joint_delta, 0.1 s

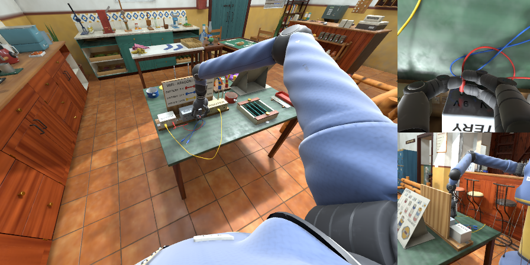R joints 103 28 -125 81 -62 14 42, 901 -226 49, 3 1 -100, -21 98 0, 1, tips 0 -15 160, 15 6 162, -15 11 161. Torso joints 649. Base. Camera 136 -25 706, 67 -17 -72, -24 -97 0

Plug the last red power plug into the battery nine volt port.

R500499500496499502498499t500521485i500481487m500482489 B500500500
